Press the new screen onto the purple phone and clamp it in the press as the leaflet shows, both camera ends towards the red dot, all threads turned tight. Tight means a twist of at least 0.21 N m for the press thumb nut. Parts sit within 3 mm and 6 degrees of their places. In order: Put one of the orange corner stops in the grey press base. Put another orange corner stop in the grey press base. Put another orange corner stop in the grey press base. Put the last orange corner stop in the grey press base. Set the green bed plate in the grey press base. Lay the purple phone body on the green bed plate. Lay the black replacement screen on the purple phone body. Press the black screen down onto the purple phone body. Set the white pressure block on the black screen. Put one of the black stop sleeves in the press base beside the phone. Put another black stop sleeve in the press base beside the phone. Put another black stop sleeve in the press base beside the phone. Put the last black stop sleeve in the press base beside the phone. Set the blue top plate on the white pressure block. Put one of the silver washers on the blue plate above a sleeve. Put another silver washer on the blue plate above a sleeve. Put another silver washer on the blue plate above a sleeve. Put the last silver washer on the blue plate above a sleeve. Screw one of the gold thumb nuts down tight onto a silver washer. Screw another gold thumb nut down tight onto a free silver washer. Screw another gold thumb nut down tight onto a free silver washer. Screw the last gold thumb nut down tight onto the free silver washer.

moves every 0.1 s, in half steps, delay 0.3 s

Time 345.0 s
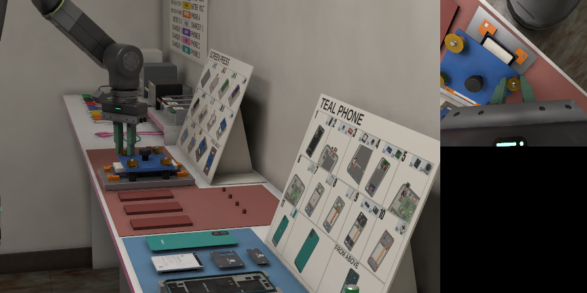C513 R443608695500600500417500556025e386480672

R500498500500506500511
hold
hold
hold
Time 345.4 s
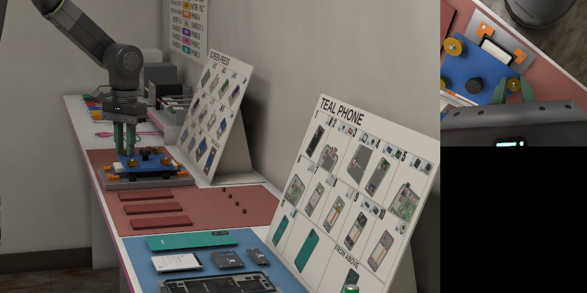C513 R443608695499600500418500558025e386480672

hold
hold
hold
R498500498
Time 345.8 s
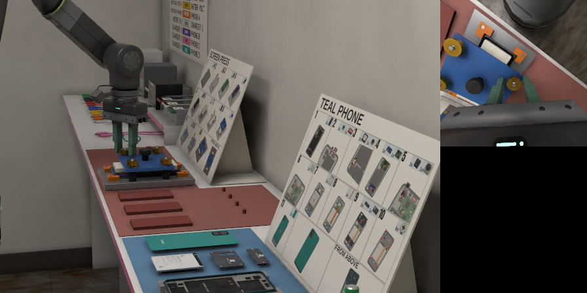C513 R443608695499600500420500559036e386480672

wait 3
R498480500
R498460498500494498540
R498452498500468498540
R498454498500442500540
R500456498500428502540
R499456496500426500525
